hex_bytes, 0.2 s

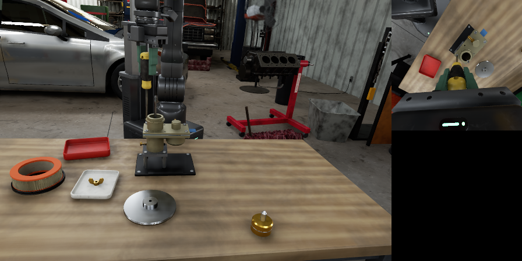R -128 144 767, 0 100 0, 79 0 -62, 32. Base. Camera 439, 3 39 92, 100 -7 0

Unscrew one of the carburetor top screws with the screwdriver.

7FA80B7FC80580AD6ACD2800800800
